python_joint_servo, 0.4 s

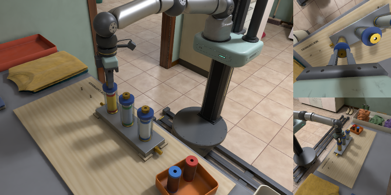R joints 6 72 32 24 -31 85 -150, 779 7 185, 3 0 -100, 39 92 1, 25. Torso joints 580. Base. Camera 1173 619 688, -54 -56 -63, -73 69 1
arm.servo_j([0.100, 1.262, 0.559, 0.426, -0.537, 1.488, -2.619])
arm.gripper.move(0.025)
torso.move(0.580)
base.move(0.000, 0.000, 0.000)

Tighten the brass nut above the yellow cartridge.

arm.servo_j([0.095, 1.260, 0.541, 0.412, -0.513, 1.498, -1.764])
arm.gripper.move(0.016)
torso.move(0.576)
